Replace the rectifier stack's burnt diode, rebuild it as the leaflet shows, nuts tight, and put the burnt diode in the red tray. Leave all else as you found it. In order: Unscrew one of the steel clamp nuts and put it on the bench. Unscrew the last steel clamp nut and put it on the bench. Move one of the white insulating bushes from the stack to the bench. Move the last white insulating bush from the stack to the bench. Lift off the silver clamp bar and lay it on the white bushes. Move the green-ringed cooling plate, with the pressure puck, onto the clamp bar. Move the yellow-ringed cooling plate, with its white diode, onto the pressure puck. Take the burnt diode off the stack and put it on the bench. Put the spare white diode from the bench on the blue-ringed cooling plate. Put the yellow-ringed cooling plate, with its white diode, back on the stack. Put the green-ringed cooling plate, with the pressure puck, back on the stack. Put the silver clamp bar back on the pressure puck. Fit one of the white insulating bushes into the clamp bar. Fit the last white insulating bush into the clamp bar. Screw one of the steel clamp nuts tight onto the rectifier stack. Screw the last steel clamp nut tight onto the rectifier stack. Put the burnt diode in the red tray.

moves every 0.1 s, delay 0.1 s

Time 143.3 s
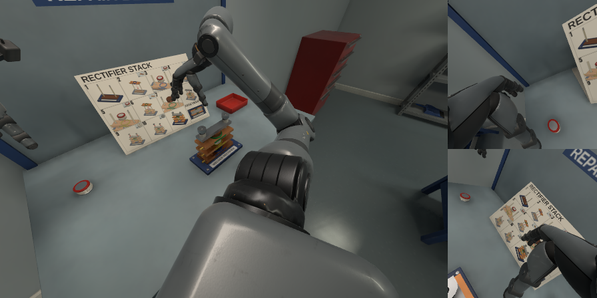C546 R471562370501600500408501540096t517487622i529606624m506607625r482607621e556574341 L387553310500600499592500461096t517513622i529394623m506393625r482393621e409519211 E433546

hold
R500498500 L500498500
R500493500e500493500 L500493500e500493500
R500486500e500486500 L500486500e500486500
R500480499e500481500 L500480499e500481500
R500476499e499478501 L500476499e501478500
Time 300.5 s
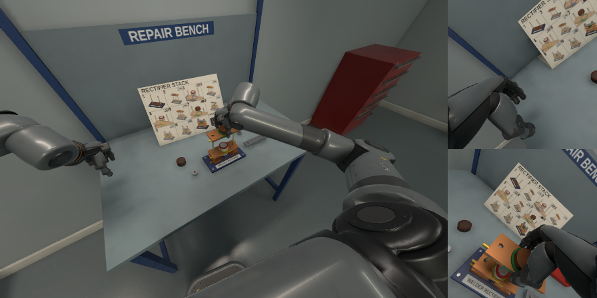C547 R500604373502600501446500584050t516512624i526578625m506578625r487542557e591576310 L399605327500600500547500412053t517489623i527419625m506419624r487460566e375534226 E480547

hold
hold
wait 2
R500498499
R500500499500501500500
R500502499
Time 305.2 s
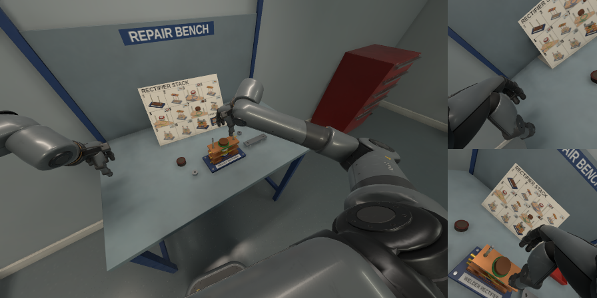C547 R503602376501600501447500585062t517507624i527586625m506586625r487540567e593574310 L399605328500600500547500412053t517489623i527419625m506419624r487460566e375534226 E480547

R542500525
R544500526e517486489
R545499527500500501500
R545499527
R541502524
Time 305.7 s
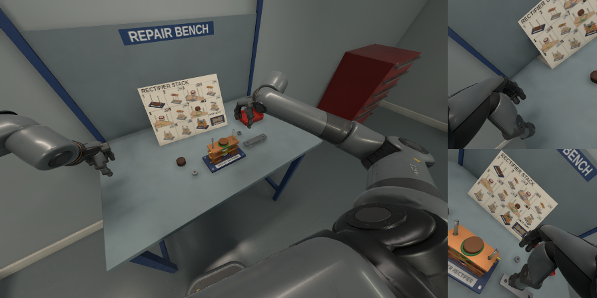C547 R525601389501600501447500585062t517507624i527586625m506586625r487540567e601568305 L399605327500600500547500412053t517489623i527419625m506419624r487460566e375534226 E480547

R537505522500501500500
R529511518
R520520513
R512531507
R506540503
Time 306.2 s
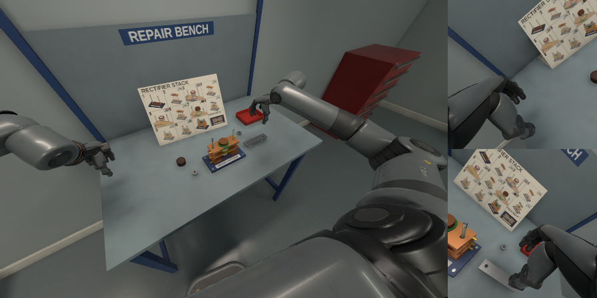C547 R543606399500600501447500585062t517507624i527586625m506586625r487540567e603567303 L399605327500600500547500412053t517489623i527419625m506419624r487460566e375534226 E480547

R502545501
R501546501
R500538501
R500527500
R500514499
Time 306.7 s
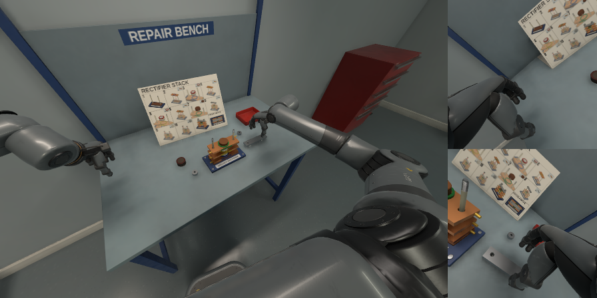C547 R544629400500600500447500585062t517507624i527586625m506586625r487540567e601576301 L399605327500600500547500412053t517489623i527419625m506419624r487460566e375534226 E480547

hold
hold
hold
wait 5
R500500501
hold
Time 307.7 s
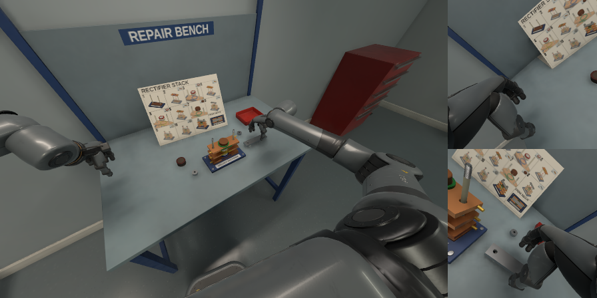C547 R544632400500600501448499585062t517507624i527586625m506586625r487540567e600578301 L399605327500600500547500412053t517489623i527419625m506419624r487460566e375534226 E480547

hold
R500500500
hold
R500502500t500502500i500499500m500497500
R499510500499500500500t500504500i500497500m500495500
R499518501t500504500m500494500
R499522501499501501500t500504500i500497500m500494500
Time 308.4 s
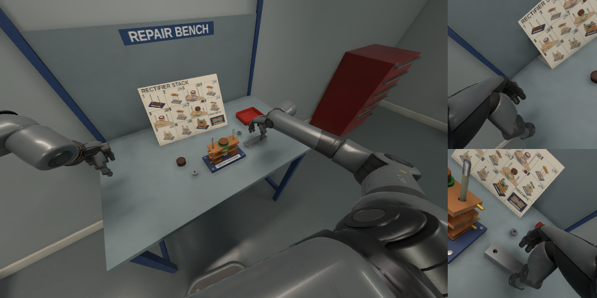C547 R544635401500600500448500585057t517510624i527584625m506582625r487540567e599580302 L399605328500600500547500412053t517489623i527419625m506419624r487460566e375534226 E480547

R500520500t500504500i500496500m500494500
R500512500500500500500t500504500i500496500m500494500
R500504500t500504500i500495500m500494500
Rt500504500i500495500m500494500
Rt500504500i499494500m500494500
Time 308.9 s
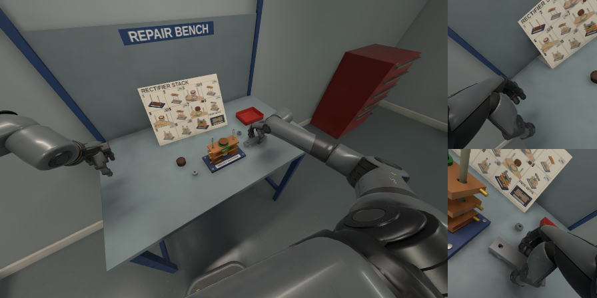C547 R544642401500600499448501585045t517515624i526579625m506574625r487540567e597582302 L399605327500600500547500412053t517489623i527419625m506419624r487460566e375534226 E480547

Rt500504500i499494500m500493500
Rt500505500i499493500m500493500
Rt500505500i499493500m500499499
R500500499t500505500i499493500
Rt500500499i499493500
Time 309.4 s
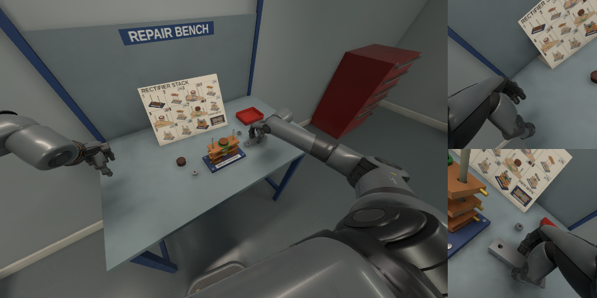C547 R544642401500600499448500585031t517520624i525569625m506566626r487540567e597582301 L399605327500600500547500412053t517489623i527419625m506419624r487460566e375534226 E480547

Rt500505499i500496499m500496499
Rt501513497i499493497m500492498r500500498
Rt502522495i499490496m500490496r500500497
Rt502524494m500490496r500500497
Ri499490497r500500497
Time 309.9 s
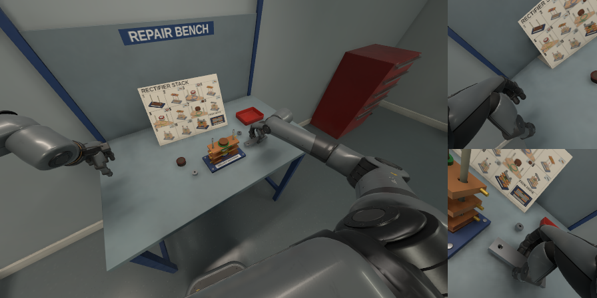C547 R544642401500600499448501585027t516522623i525565625m506565624r487540565e597582301 L399605327500600500547500412053t517489623i527419625m506419624r487460566e375534226 E480547

Rr500500497
Rt503522494r500500497
R500499500r500500497
R500496500
R500492500i499489497r500501497
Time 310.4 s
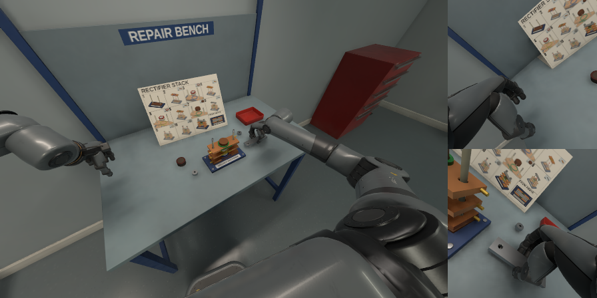C547 R544642400500600499448501585027t516522623i525565625m506565624r487540560e598582301 L399605327500600500547500412053t517489623i527419625m506419624r487460566e375534226 E480547

R500480500
R499468499
R496455498r500501499e508480502
R492448495e508478503
R486446492e507478503
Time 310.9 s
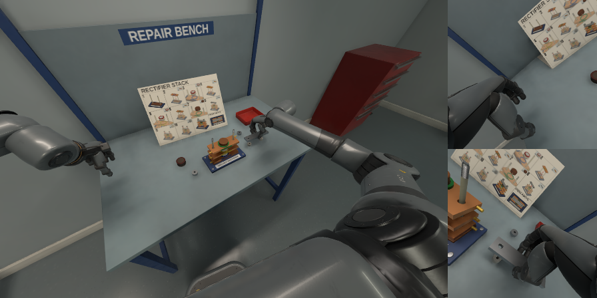C547 R543630400500600499448500585027t517522623i525566625m506565624r487542557e600577302 L399605327500600500547500412053t517489623i527419625m506419624r487460566e375534226 E480547

R480450487e504483503
R471455483e500487505
R464463478
R459473475500499500500
R455481472
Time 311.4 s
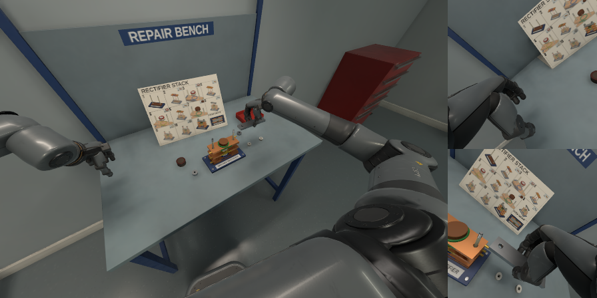C547 R531606393500600500448500586027t517523623i525566625m506565624r487542557e601569304 L399606327500600500547500412053t517489623i527419625m506419624r487460566e375534226 E480547

R454489472499499500500
R455494473
R464497478
R474498484
R487499492
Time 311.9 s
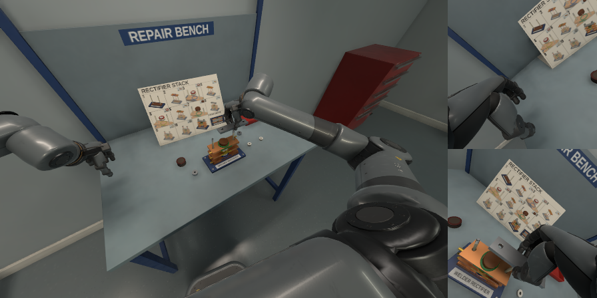C547 R508601379500600499447501585027t517523623i525566625m506565624r487542557e595572309 L399606327500600500547500412053t517489623i527419625m506419624r487460566e375534226 E480547

R495499497
R500499499
hold
hold
hold
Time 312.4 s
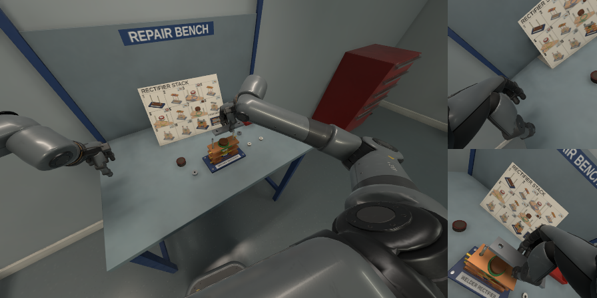C547 R504601377500600499447501585027t517523623i525566625m506565624r487542557e593573310 L399606327500600500547500412053t517489623i527419625m506419624r487460566e375534226 E480547

hold
R493501495500498500500
R486504492500497499500
R486507492
R491508494500499500500
R496506496
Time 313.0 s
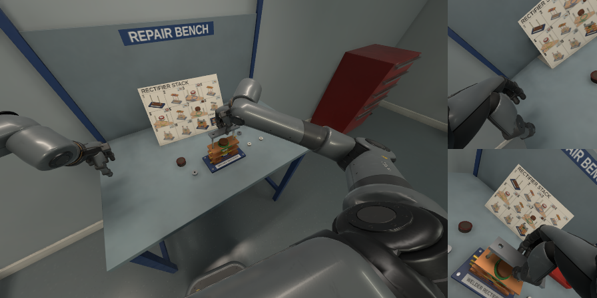C547 R500603374501600499445501583027t517523623i525566625m506565624r487542557e591575311 L399606327500600500547500412053t517489623i527419625m506419624r487460566e375534226 E480547

hold
hold
hold
hold
R500500500
R500502500
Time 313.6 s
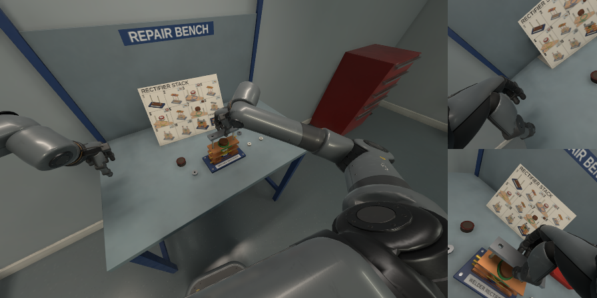C547 R499605374500600499444501583027t517523623i525566625m506565624r487542557e591576311 L399606327500600500547500412053t517489623i527419625m506419624r487460566e375534226 E480547

R500503500
R500503500
R500503499
R500503499
hold
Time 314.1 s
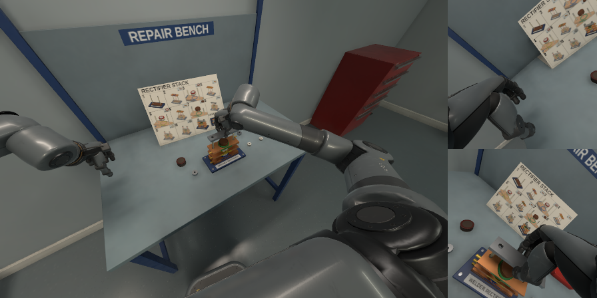C547 R499607374500600499444501583027t517523623i525566625m506565624r487542557e591577310 L399606327500600500547500412053t517489623i527419625m506419624r487460566e375534226 E480547

hold
hold
R500508499
R500517499
R500520500
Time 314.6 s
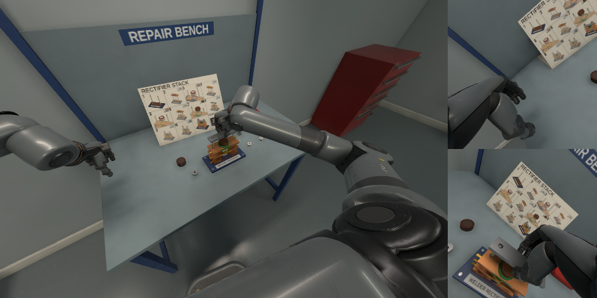C547 R499609374500600499444501583027t517523623i525566625m506565624r487542557e591577310 L399606327500600500547500412053t517489623i527419625m506419624r487460566e375534226 E480547

R500516500
R501510500
hold
hold
hold
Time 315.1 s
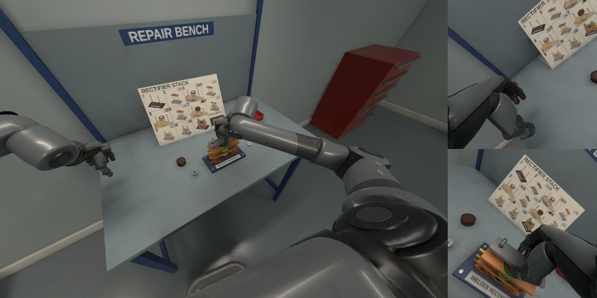C547 R499616374500600499444501583027t517523623i525566625m506565624r487542557e591580309 L399606327500600500547500412053t517489623i527419625m506419624r487460566e375534226 E480547

R500501499t501516496i499491497m500492497
Rt500506499i500497499m500497499
Rt500499500i500501500m500501500
R500500500t500499500i500502500m500502500
Rt500499500i500502500m500502500
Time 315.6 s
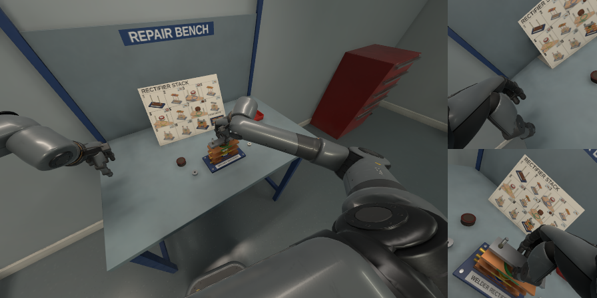C547 R499616374500600499444501583030t517520624i525567625m506566624r487542557e591580309 L399606327500600500547500412053t517489623i527419625m506419624r487460566e375534226 E480547

R500497500t500498500i500502500m500503500
R500486500t500495500i501507500m500508501r500499501
R500474500i501508500m500508501r500499505
R501470500t500499500r500499505
R502472500t500502500i500502500m500502500r500499506e501486506
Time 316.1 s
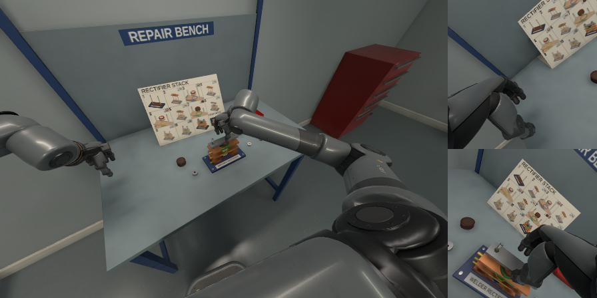C547 R499609374500600499444501583043t517516624i526575625m506574625r487541560e591578310 L399606327500600500547500412053t517489623i527419625m506419624r487460566e375534226 E480547

R507481504r500499505
R515490509
R527497516r500500502
R537499521501501500500
R544500525r500500501
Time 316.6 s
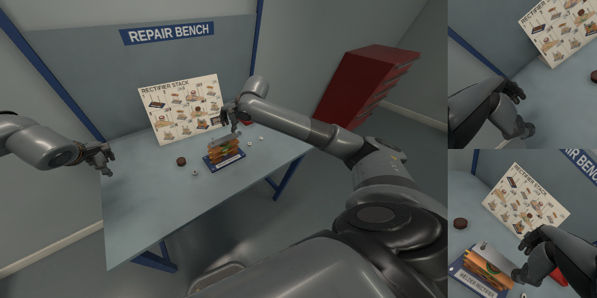C547 R508602379500600499445501583041t517518624i526576625m506575625r487540566e594573310 L399605327500600500547500412053t517489623i527419625m506419624r487460566e375534226 E480547

R546500527
R544501526500501500500
R540505523
R530512518
R522521513501501500500
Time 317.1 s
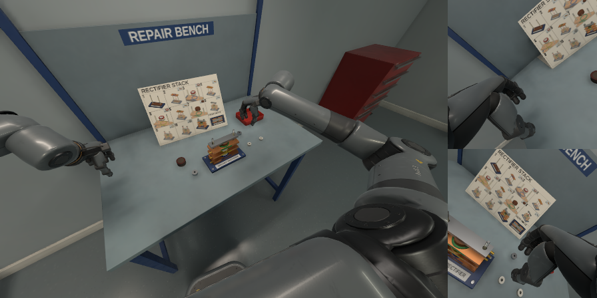C547 R531603392500600500446501584041t517518624i526576625m506575625r487540567e601568304 L399605327500600500547500412053t517489623i527419625m506419624r487460566e375534226 E480547

R512533507
R506543503
R502549502e497516496
R500549501
R500542500
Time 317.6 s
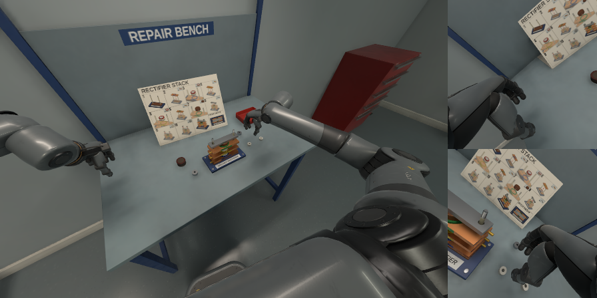C547 R535624395500600500446500584041t517518624i526576625m506575625r487540567e601574302 L399605327500600500547500412053t517489623i527419625m506419624r487460566e375534226 E480547

R500531499
R500515499
R500505499
hold
hold
hold
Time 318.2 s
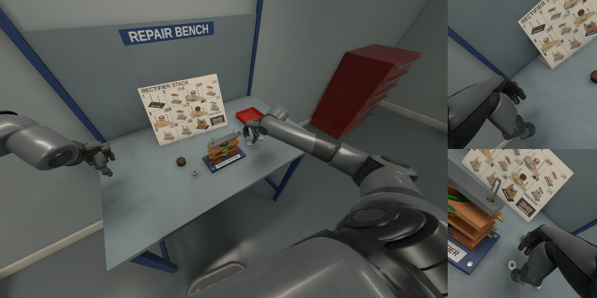C547 R535635395500600500446500584041t517518624i526576625m506575625r487540567e599580301 L399605328500600500547500412053t517489623i527419625m506419624r487460566e375534226 E480547

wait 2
R500509500499500500500t500505500i499495500m500495500
R500519500
R500523500t500505500i499494500m500495500
R501520500t500504500i499494500m500495500
R501512499t500504500i499494500m500495500
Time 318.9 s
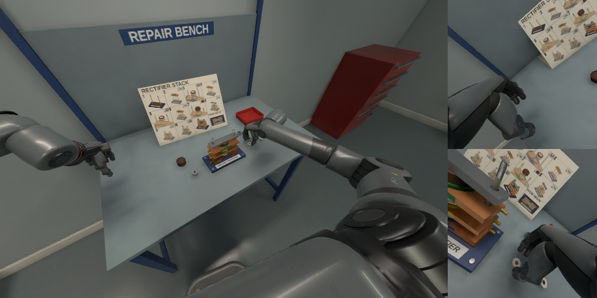C547 R535643395500600499446501584030t517523624i526570625m506570625r487540567e597583301 L399605327500600500547500412053t517489623i527419625m506419624r487460566e375534226 E480547

Rt500504500i499494500m500495500
Rt500504500i499494500m500495500
Rt500504500i499494500m500495500
Rt500505500i499494500m500495500
Rt500500499i500498500m500495500
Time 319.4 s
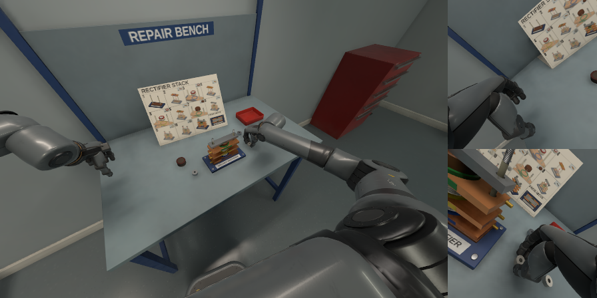C547 R535644395500600500446500584018t517528624i525562625m506563625r487540567e597584300 L399605328500600500547500412053t517489623i527419625m506419624r487460566e375534226 E480547

Ri500499499m500494500
Rm500497500
Rt501508499i499494499m500499499r500500499
Rt501513498i499492498m500498498r500500497
Rt501510499i499494499m500499499
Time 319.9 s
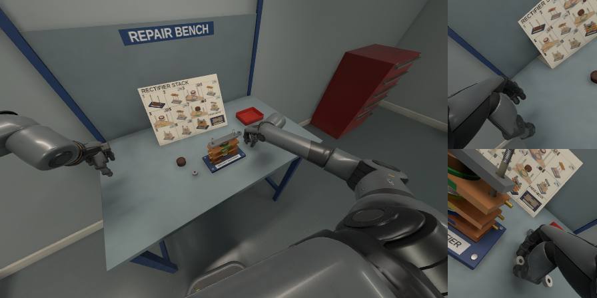C547 R536644395500600500446500584016t517527623i525560625m506558625r487540567e597584300 L399605327500600500547500412053t517489623i527419625m506419624r487460566e375534226 E480547

Rt501510498i499494498m500497498r500500497
Rt501511497i499493497r500500497
Rr500500497
Rr500500497
Rt501511497i499492498r500500497
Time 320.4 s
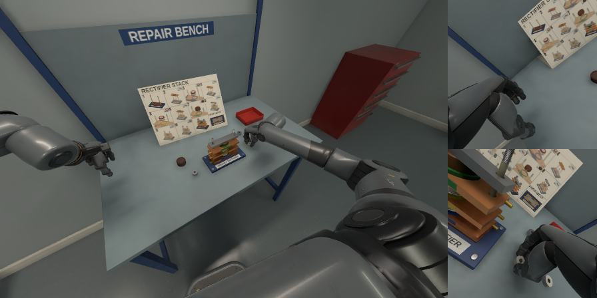C547 R536644395500600499446501584014t516529624i525560625m506558624r487540561e597584300 L399605327500600500547500412053t517489623i527419625m506419624r487460566e375534226 E480547

R500497500m500496498
R500493500r500501498
R499483500t501512497
R499472500i499491497r500501499
R497460498r500501499
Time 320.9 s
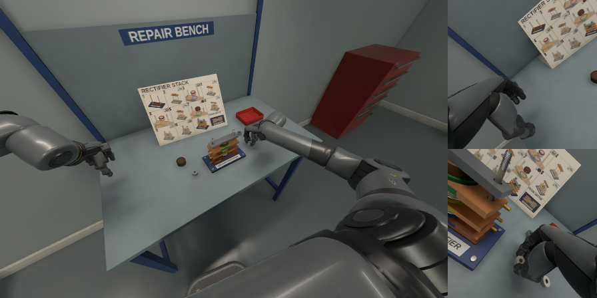C547 R535641395500600499446500584014t516529623i525560625m506558624r487541558e598582300 L399605327500600500547500412053t517489623i527419625m506419624r487460566e375534226 E480547

R494453496r500501499
R488450493t502513497m500495498r500501499
R483450489t502514496i499490497
R476455485
R468460481
